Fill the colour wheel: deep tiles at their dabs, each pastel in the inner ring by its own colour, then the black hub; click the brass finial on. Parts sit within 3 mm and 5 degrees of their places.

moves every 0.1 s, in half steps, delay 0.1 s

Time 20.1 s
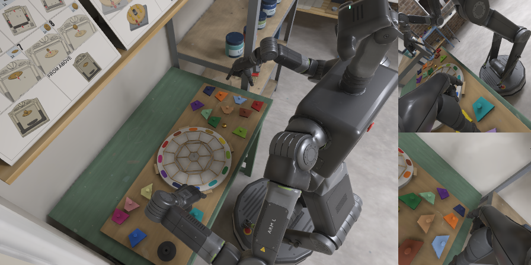C555 R531729480500600500408500538070t515489623i515604624m506543575r490540566l479539560e621720479 L480738335500600500432500426070t515511623i516396624m506456574r490460566l478461559e522698277

R503518463500506500500t500511500i499487496 L501496501500496500500t500489500i500513496e501486490
R500522455499506501500t500510494i499486488 L501496501500494500500t500490494i500511491e503492494
R500524452499506501500t500512487i501486483 L501498501500494500500t500489488i500512485
R499524453500506500500t501511483i502490487 L501498501500494500500t501489483i501511486
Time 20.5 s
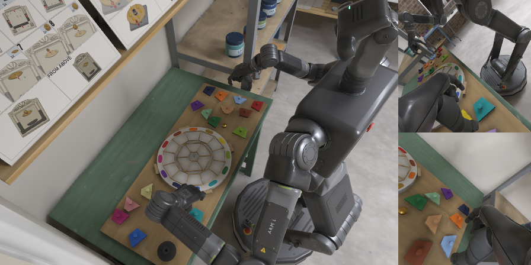C555 R531732473500600500409500541045t515504624i515585621m506543575r490540566l479539560e620723476 L480738335500600500434500425046t515496624i516414621m506456574r490460566l478461559e522695275

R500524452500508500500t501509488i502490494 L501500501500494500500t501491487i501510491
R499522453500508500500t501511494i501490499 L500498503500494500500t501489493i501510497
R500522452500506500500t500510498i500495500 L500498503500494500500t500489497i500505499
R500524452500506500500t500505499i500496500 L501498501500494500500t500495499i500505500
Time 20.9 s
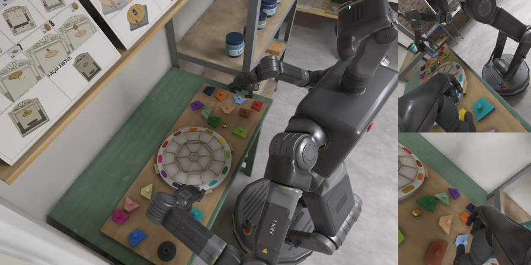C555 R531737463499600500411500546025t517518608i517571608m506543575r490540566l479539560e620727470 L480738335500600500438500422026t517482607i517427608m506456574r490460566l478461559e523696275

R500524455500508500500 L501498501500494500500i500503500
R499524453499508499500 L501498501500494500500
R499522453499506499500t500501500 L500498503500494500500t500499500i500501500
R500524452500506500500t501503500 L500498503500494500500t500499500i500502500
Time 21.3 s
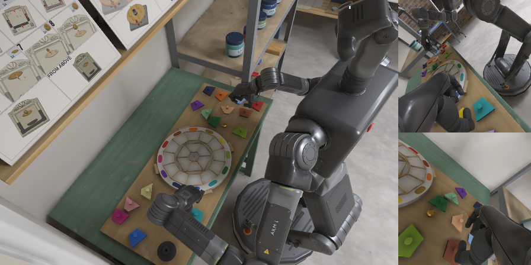C555 R531741455499600500413499550018t517523607i517568608m506543575r490540566l479539560e618731463 L480738334500600500440500420018t517477606i517432608m506456574r490460566l478461559e525696275

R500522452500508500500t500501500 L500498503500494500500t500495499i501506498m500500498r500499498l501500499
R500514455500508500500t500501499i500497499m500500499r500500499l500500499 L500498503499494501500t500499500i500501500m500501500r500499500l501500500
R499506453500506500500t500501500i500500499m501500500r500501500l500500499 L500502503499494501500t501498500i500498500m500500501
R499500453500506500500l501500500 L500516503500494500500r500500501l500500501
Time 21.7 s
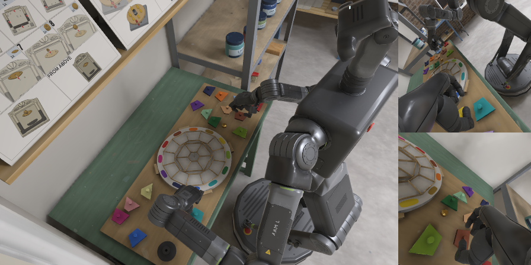C555 R531746443500600500416500554015t517525606i517567608m506543574r490540566l479539560e617734456 L480738334500600500444500417013t517474606i518436607m506456573r490460565l479461559e526697275

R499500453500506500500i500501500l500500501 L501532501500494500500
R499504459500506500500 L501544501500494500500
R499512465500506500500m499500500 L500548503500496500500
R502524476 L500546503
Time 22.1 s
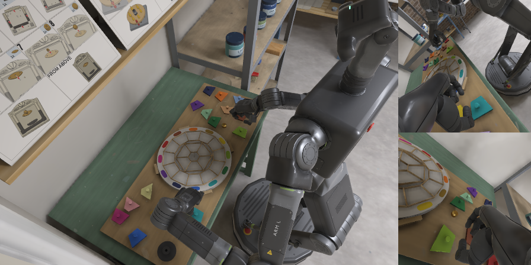C555 R530746435500600500418499557014t517526607i517568607m507543574r490541566l479539560e614736449 L480742334500600500447500415014t518473606i517432608m506456574r490460566l479461560e528699275

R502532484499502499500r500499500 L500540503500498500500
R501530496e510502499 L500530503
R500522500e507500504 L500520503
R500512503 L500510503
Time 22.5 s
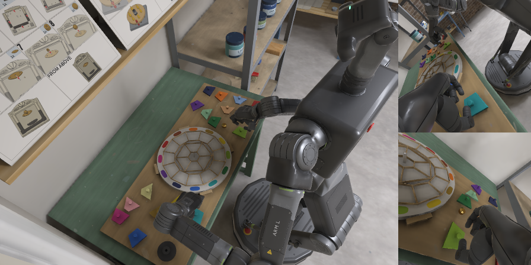C555 R531751430500600500420500560014t517526607i517568607m506543574r490540566l478539560e615737447 L480752334500600500449500414014t518473606i517432608m506456574r490460566l479461560e529701276

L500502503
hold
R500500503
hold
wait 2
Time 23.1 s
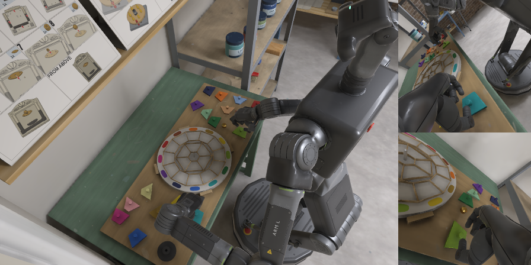C555 R531753430500600500420500559014t517526607i517568607m506543574r490540566l478539560e616737447 L480753334500600500449500414014t518473606i517432608m506456574r490460566l479461560e529702276

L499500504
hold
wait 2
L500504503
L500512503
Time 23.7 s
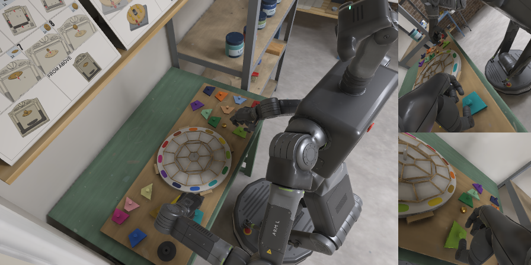C555 R531753430500600500420500559014t517526607i517568607m506543574r490540566l478539560e616737447 L480753335500600500449500414014t518473606i517432608m506456574r490460566l479461560e529702276

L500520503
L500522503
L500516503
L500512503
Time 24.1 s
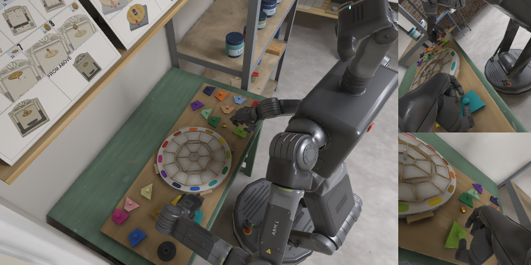C555 R531753430500600500420500559014t517526607i517568607m506543574r490540566l478539560e616737447 L480757335500600500449500414014t518473606i517432608m506456574r490460566l479461560e529703277

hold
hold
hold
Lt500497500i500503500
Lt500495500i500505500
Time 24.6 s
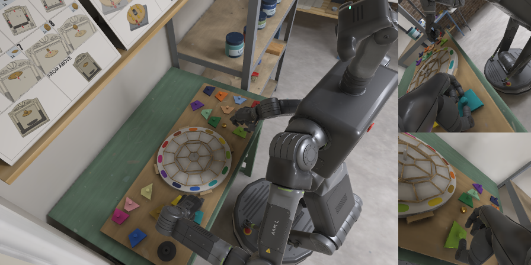C555 R531753430500600500420500559014t517526607i517568607m506543574r490540566l478539560e616737447 L480759335500600500449500414014t518473606i517432608m506456574r490460566l479461560e529703277

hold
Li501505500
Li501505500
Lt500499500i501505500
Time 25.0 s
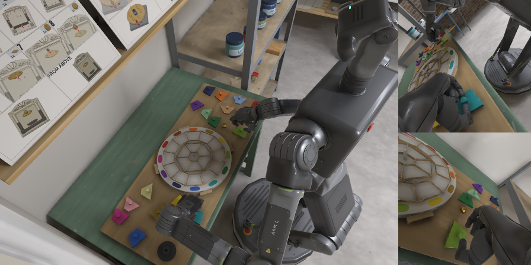C555 R531753430500600500420500559014t517526607i517568607m506543574r490540566l478539560e616737447 L480759335500600500449500414007t518468606i518437608m506456574r490460566l479461560e529703277

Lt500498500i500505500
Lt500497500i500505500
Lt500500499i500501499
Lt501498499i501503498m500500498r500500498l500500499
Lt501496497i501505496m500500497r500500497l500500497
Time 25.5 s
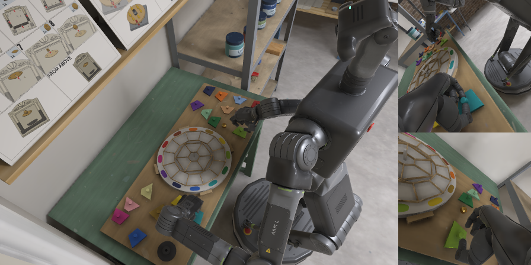C555 R531753430500600500420500559014t517526607i517568607m506543574r490540566l478539560e616737447 L480759335500600500449500414003t517467607i518442609m506456574r490460566l479461560e529703277

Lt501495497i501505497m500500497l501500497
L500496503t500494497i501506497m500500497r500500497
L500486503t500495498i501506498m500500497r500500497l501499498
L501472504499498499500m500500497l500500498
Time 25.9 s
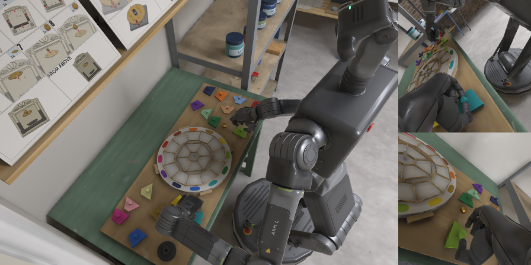C555 R531753430500600500420500559014t517526607i517568607m506543574r490540566l478539560e616737447 L480759335500600500449500414002t518466605i519442607m506456571r490460564l479461557e529703277

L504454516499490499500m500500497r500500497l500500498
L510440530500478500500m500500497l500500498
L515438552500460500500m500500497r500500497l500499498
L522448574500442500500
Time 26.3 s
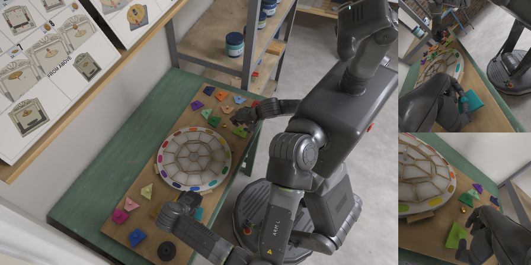C555 R531753430500600500420500559014t517526607i517568607m506543574r490540566l478539560e616737447 L480751337500600500455500411002t518466606i518442608m506456567r491460560l479460554e530702276

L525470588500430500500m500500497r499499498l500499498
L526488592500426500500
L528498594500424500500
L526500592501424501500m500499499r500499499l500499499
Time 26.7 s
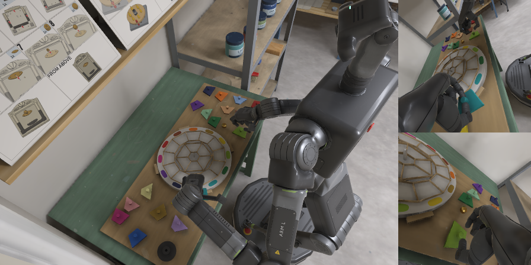C555 R531753430500600500420500560014t517526607i517568607m506543574r490540566l478539560e616737447 L485744352500600499497499400002t518466606i518442608m506456564r490459558l479459552e537707278

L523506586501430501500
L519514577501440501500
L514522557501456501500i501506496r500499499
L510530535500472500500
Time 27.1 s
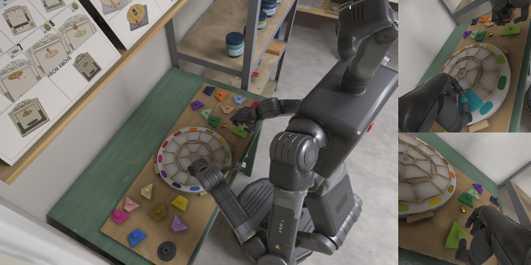C555 R531753430500600500420500559014t517526607i517568607m506543574r490540566l478539560e616737447 L489745367500600499539499408002t518466606i518442608m506455563r490458557l478458551e542718287

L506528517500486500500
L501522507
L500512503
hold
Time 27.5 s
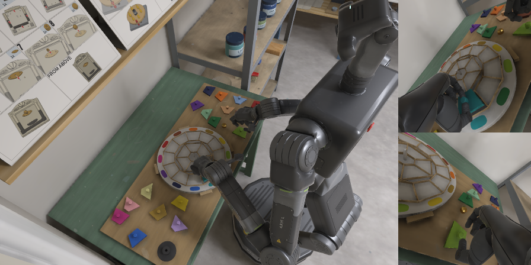C555 R531753430500600500420500559014t517526607i517568607m506543574r490540566l478539560e616737447 L491751374500600500555500416002t518466606i518442607m506455563r490458556l478458551e546723292

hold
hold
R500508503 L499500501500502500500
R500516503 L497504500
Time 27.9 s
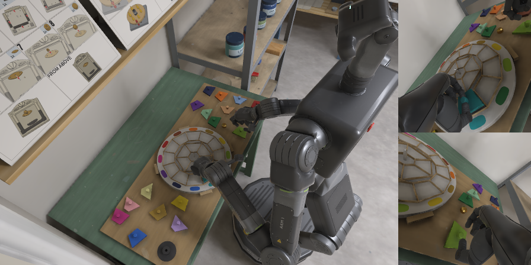C555 R531753430500600500420500559014t517526607i517568607m506543574r490540566l478539560e616737447 L491752374500600500555500416002t518466606i518442607m506455563r490458556l478458551e547723292

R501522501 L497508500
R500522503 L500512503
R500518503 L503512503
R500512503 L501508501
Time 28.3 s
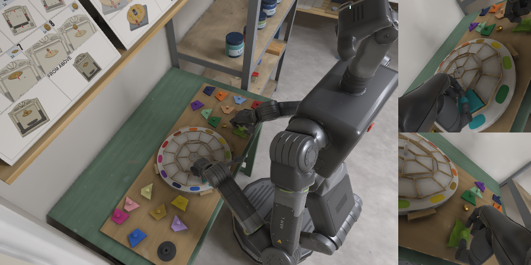C555 R531757430500600500420500559014t517526607i517568607m506543574r490540566l478539560e617737447 L491753373500600500554500416002t518466606i518442607m506455563r490458556l478458551e547723292

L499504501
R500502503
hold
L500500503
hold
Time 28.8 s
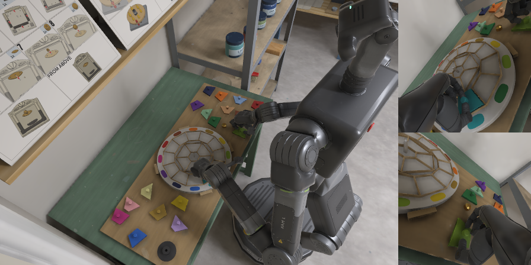C555 R531759430500600500420500559014t517526607i517568607m506543574r490540566l478539560e618737447 L491754373500600500554500416002t518466606i519443607m506455563r490458556l478458551e547723292

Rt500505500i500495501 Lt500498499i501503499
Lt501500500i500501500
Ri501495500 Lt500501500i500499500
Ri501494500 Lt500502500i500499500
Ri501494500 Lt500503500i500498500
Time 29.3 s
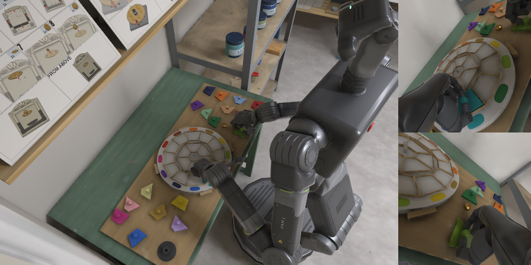C555 R531759430500600500420500559008t517531607i518563608m506543574r490540566l478539560e618737447 L491754373500600500554500416003t518467606i518441607m506455563r490458556l478458551e547723292

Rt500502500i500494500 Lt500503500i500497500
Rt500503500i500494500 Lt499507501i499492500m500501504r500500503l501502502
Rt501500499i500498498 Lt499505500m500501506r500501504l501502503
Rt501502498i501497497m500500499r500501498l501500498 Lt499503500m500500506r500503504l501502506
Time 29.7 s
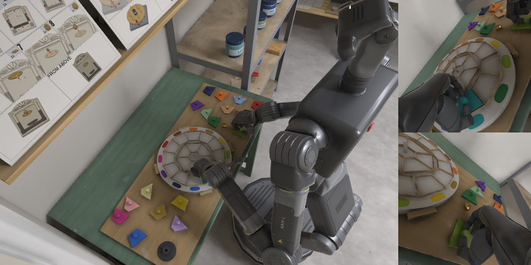C555 R531758430500600500420500560003t517532607i518558609m506543574r490540566l478539560e618737447 L491755373500600500554500416012t518473606i518435607m506456565r490458558l479459552e548723292

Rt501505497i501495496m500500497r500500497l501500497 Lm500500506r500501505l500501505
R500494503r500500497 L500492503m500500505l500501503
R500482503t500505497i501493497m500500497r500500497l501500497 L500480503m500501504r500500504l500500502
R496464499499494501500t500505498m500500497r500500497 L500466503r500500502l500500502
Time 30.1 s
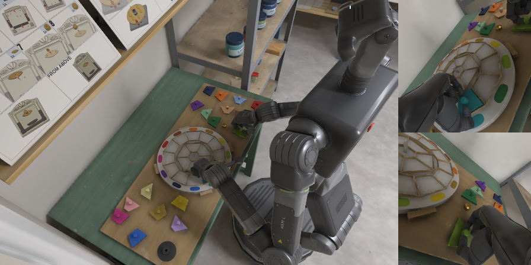C555 R531758430500600500420500559002t518533606i518557608m506543572r490540564l479539557e618737447 L491754373500600500554500416015t517474606i518433607m506456572r490460563l479461557e547723292

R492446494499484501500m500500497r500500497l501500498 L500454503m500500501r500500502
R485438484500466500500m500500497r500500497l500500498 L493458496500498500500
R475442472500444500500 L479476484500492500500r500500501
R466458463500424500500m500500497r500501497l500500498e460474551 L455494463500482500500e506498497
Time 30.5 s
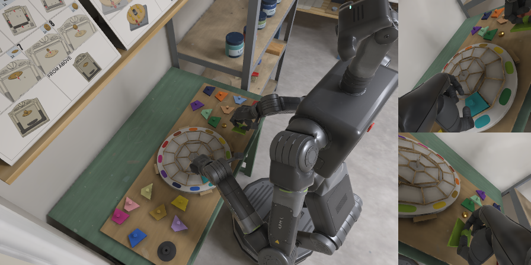C555 R529748427500600500411500546002t518534606i518557608m506543568r490540560l479539554e614736449 L490746372500600500555500416014t517474606i518433607m506456574r490460565l478461559e544722291

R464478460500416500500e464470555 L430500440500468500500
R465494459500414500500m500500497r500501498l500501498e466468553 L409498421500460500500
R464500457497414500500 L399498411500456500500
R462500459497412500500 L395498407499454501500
